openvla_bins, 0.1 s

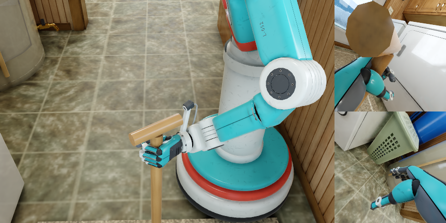R -250 -358 1008, 0 74 67, -100 2 -2, 63, tips 10 -8 81, 14 69 82, 3 70 83, -8 70 80, -19 69 68. L -62 61 620, -99 -14 9, 15 -55 82, 2, tips -14 -5 76, 14 -13 60, 4 -21 48, -5 -19 46, -12 -19 47. Camera 986, 0 -75 -67

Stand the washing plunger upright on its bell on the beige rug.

128 128 128 128 128 128 255 128 128 128 128 128 128 128 128 128 128 128 128 128 128 128 130 137 120 128 121 123 10 128 128 128 128 128 128 128 128 128 128 128 128 128 128 128
